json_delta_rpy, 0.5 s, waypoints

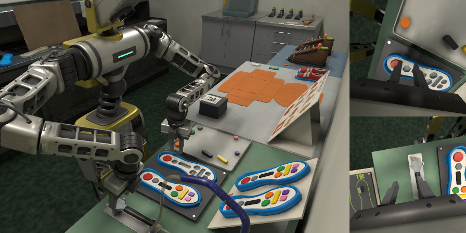R 326 -306 926, -29 -3 -96, -8 100 0, 50. L 298 40 865, 0 0 -100, 98 22 0, 28. Base. Camera 756 -665 1512, -47 72 -51, 84 55 -1

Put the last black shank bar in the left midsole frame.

{"right": {"position": {"x": 0.0, "y": 0.1, "z": 0.2}}, "left": {"position": {"x": 45.0, "y": 50.7, "z": 0.6}, "rotation": {"roll": 0.3, "pitch": 0.1, "yaw": 34.0}}, "base": {"forward": 0.0, "left": -0.1, "turn_left": 0.0}}
